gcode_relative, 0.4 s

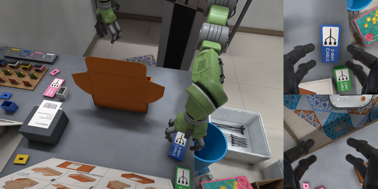R 348 -209 126, 0 0 -100, 0 100 0, 61, tips 19 -38 146, 18 39 147, -18 39 146, -18 -38 146. L 587 351 71, -1 0 -100, -21 98 0, 60, tips 18 38 147, 18 -38 147, -18 -38 147, -18 38 146. Base. Camera 883 364 634, -52 -34 -79, -59 81 3

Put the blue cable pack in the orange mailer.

T2 G91 G1 X0.4 Y-0.6 Z-2.4 A0.0 B0.0 C0.0 S61.1
